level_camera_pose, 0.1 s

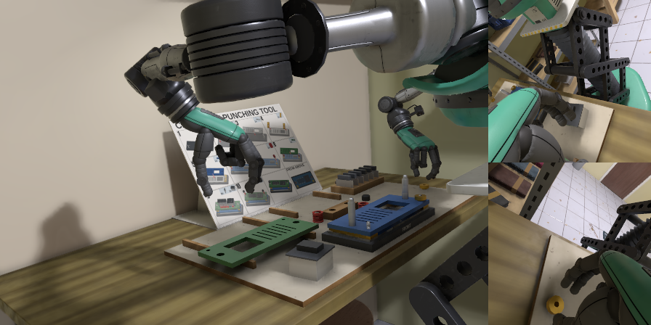R 488 321 1301, 0 100 0, 49 0 -87, 33, tips 15 23 124, 24 71 126, 6 71 125, -10 40 66, -22 39 59. L -42 176 740, 1 100 0, -100 1 -7, 53, tips 15 -13 124, 24 -81 125, 6 -81 125, -10 -40 66, -21 -39 60. Base. Camera 1178, -2 18 98, 100 9 0
R622580575500600500549500413033t500500500i500500500m500500500r500500500l500500500 L490544435501600500400501493053t500500500i500500500m500500500r500500500l500500500 B500500500

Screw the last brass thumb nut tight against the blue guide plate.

R622584575500600500549500413033l501500499 Lt500499500l501500499
